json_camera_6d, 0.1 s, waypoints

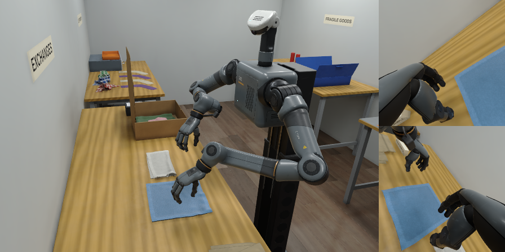R 4 95 1373, 2 91 42, -73 30 -61, 49, tips 17 14 124, 26 79 125, 6 79 124, -15 79 121. L -17 278 1165, -6 91 40, 94 -8 33, 49, tips 17 -14 124, 26 -79 124, 6 -79 124, -15 -79 121. Base. Camera 860, 1 -91 -41
{"right": {"position": [0.004, 0.095, 1.373], "rotation": [0.682, 0.296, -0.668, -0.731, 0.299, -0.614], "gripper": 0.049, "thumb": [0.017, 0.014, 0.124], "index": [0.026, 0.079, 0.125], "middle": [0.006, 0.079, 0.124], "ring": [-0.015, 0.079, 0.121]}, "left": {"position": [-0.017, 0.278, 1.165], "rotation": [-0.332, -0.396, 0.856, 0.941, -0.077, 0.330], "gripper": 0.049, "thumb": [0.017, -0.014, 0.124], "index": [0.026, -0.079, 0.124], "middle": [0.006, -0.079, 0.124], "ring": [-0.015, -0.079, 0.121]}, "base": [0.000, 0.000, 0.000]}

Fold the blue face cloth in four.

{"right": {"position": [0.004, 0.095, 1.373], "rotation": [0.682, 0.303, -0.666, -0.732, 0.299, -0.613], "gripper": 0.048, "thumb": [0.017, 0.014, 0.124], "index": [0.026, 0.079, 0.125], "middle": [0.006, 0.080, 0.125], "ring": [-0.015, 0.078, 0.121]}, "left": {"position": [-0.025, 0.270, 1.198], "rotation": [-0.263, -0.400, 0.878, 0.965, -0.097, 0.244], "gripper": 0.049, "thumb": [0.017, -0.014, 0.124], "index": [0.027, -0.080, 0.124], "middle": [0.006, -0.079, 0.124], "ring": [-0.016, -0.079, 0.122]}, "base": [0.000, 0.000, 0.000]}
